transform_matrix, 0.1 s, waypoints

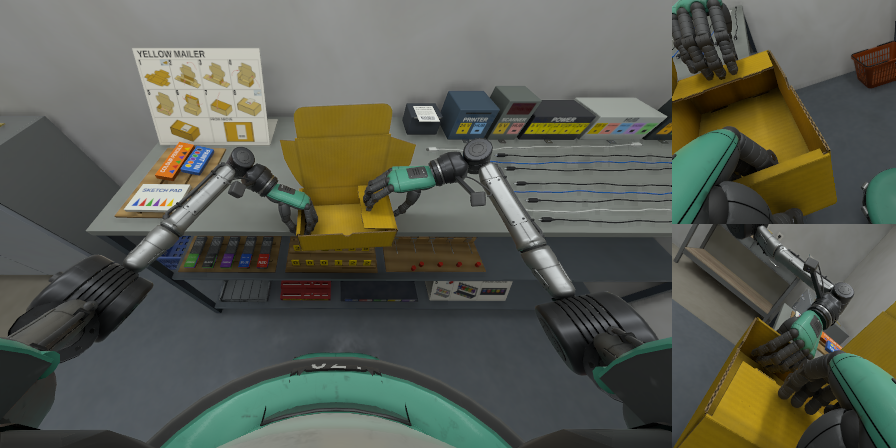R 464 -120 933, 0 37 -93, -1 93 37, 62, tips 15 8 124, 21 85 125, 4 86 125, -12 86 122, -28 87 109. L 434 88 874, -37 -12 -92, -8 99 -10, 5, tips 16 -37 124, 21 -56 125, 4 -57 125, -13 -58 121, -28 -58 110. Base. Head 0 50. Camera 99 -2 1361, 60 0 -80, 0 -100 0
right matrix: -1.000 -0.014 -0.005 0.464 -0.015 0.928 0.373 -0.120 -0.001 0.373 -0.928 0.933; gripper: 0.062; thumb: 0.015 0.008 0.124; index: 0.021 0.085 0.125; middle: 0.004 0.086 0.125; ring: -0.012 0.086 0.122; little: -0.028 0.087 0.109
left matrix: -0.924 -0.081 -0.373 0.434 -0.037 0.992 -0.122 0.088 0.380 -0.098 -0.920 0.874; gripper: 0.005; thumb: 0.016 -0.037 0.124; index: 0.021 -0.056 0.125; middle: 0.004 -0.057 0.125; ring: -0.013 -0.058 0.121; little: -0.028 -0.058 0.110
base: 0.000 0.000 0.000
head: -0.001 0.874

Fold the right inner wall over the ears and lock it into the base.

right matrix: -0.999 -0.038 -0.014 0.462 -0.041 0.951 0.307 -0.115 0.001 0.308 -0.951 0.917; gripper: 0.042; thumb: 0.015 0.014 0.124; index: 0.021 0.080 0.125; middle: 0.004 0.081 0.125; ring: -0.012 0.081 0.122; little: -0.028 0.084 0.109
left matrix: -0.898 -0.106 -0.426 0.432 -0.055 0.990 -0.130 0.091 0.436 -0.094 -0.895 0.862; gripper: 0.000; thumb: 0.016 -0.051 0.118; index: 0.021 -0.050 0.123; middle: 0.005 -0.054 0.123; ring: -0.013 -0.057 0.121; little: -0.027 -0.056 0.109
base: 0.001 0.000 0.000
head: 0.001 0.873
